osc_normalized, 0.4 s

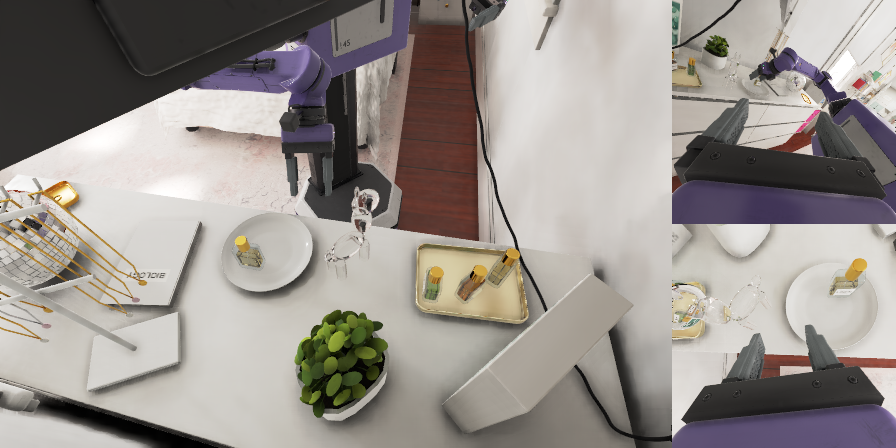R 491 -374 130, 47 -32 -82, -57 -82 0, 58. L 347 107 291, 10 -99 -7, -93 -11 35, 94. Camera 918 -541 619, -53 27 -80, 53 85 -7

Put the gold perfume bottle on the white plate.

[0.242, 0.517, 0.026, 0.000, -0.001, 0.251, -0.23, 0.000, 0.000, 0.000, 0.000, 0.000, 0.000, -1.00]
